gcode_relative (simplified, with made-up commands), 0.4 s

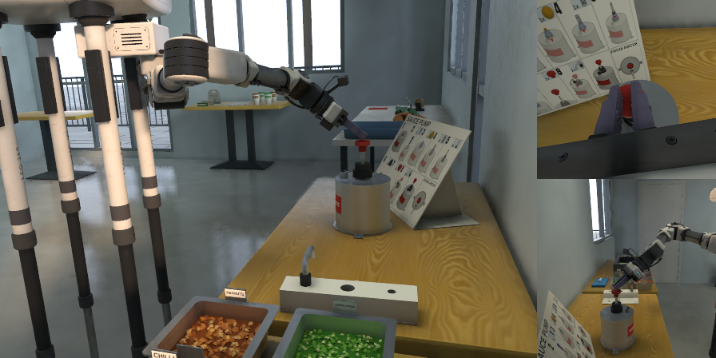R 768 -76 263, 78 -1 -63, -2 -100 0, 12. Base. Camera 519 -1324 467, -1 97 -25, 100 0 -5

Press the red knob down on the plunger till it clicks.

G91 G1 X-0.4 Y-0.1 Z-13.5
